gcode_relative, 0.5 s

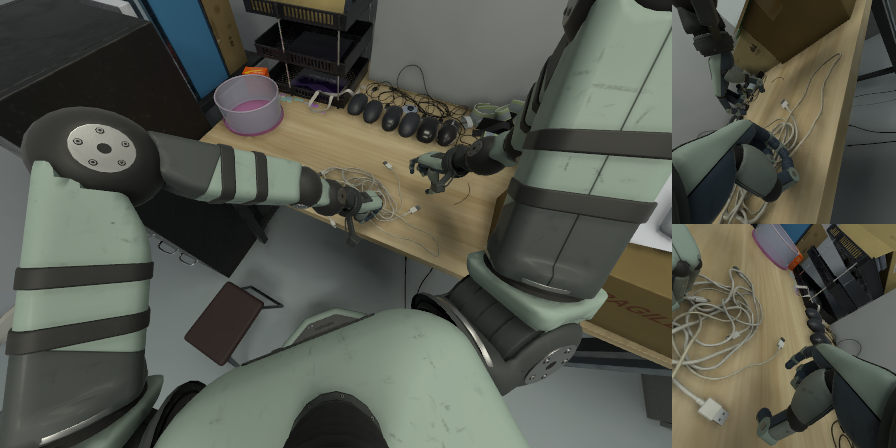R 407 -365 804, 0 1 -100, 100 8 0, 41, tips 13 3 98, 13 76 98, 6 37 62, -8 34 55. L 367 -203 766, 3 -9 -100, -22 97 -9, 0, tips 15 -34 89, 16 -42 91, 6 -37 55, -8 -34 50. Camera 115 -23 1283, 45 -16 -88, -33 -94 0

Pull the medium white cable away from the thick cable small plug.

T1 G91 G1 X-0.2 Y-0.2 Z0.0
T2 G91 G1 X-16.4 Y-2.3 Z-14.6 A0.0 B0.2 C19.6 S0.0
T2 M100 (middle) 0.1 -1.1 -1.5
T2 M100 (ring) 0.0 -1.0 -0.6
